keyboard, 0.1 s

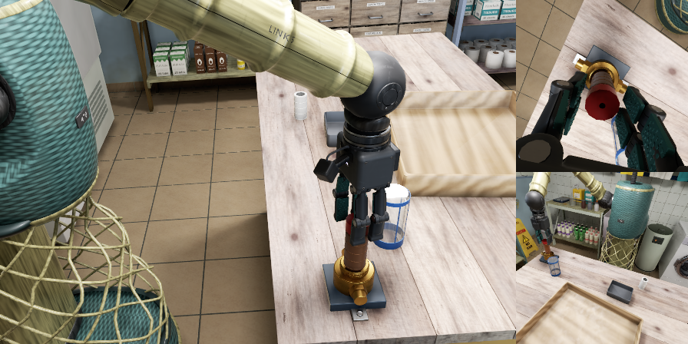R 131 492 569, -1 100 0, -27 0 96, 49. Camera 1511, -3 57 82, 100 5 0

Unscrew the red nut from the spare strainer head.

> e12
